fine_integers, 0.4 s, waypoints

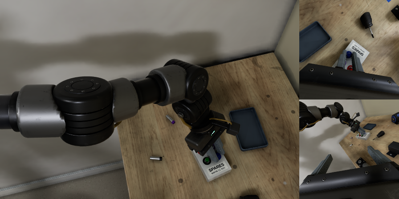R 492 -130 218, 28 91 -30, 85 -38 -35, 110. L 714 160 47, 27 -37 -89, -81 -59 0, 18. Camera 536 -90 855, 4 50 -87, 97 -21 -8
49215,-12985,21819,-18120,-8623,-10007,11000,71401,15963,4701,25455,-13019,6266,1794

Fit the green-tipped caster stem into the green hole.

49246,-12952,21819,-18123,-8625,-10005,11000,71396,15988,5101,25394,-13123,6231,2078
